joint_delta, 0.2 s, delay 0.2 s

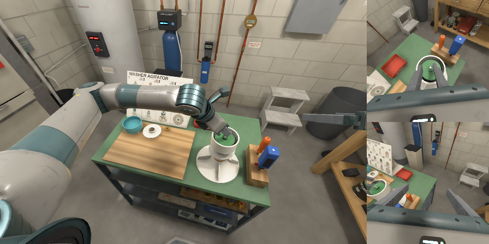R joints 28 51 3 125 -112 88 15, 611 -364 345, 69 36 -63, 37 -92 -11, 128. L joints 76 28 -78 127 -126 75 51, 554 -45 253, 40 -47 -79, -74 -67 2, 34. Torso joints 814. Base. Camera 134 17 700, 68 17 -71, 24 -97 0

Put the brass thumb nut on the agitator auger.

R503501499499501502501500 L493589550420642524612510 T498 B500500500
